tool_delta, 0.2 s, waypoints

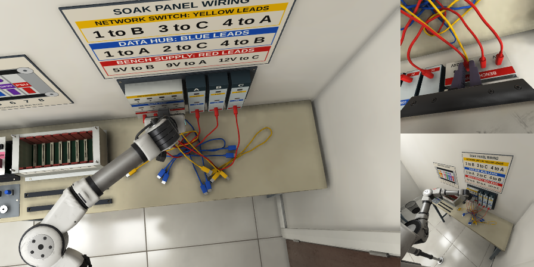R -101 1054 320, -5 89 46, -99 0 -10, 11. Base. Camera 1189, 0 97 25, 100 0 0

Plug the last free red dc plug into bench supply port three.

R501500499500501500505 B500500500
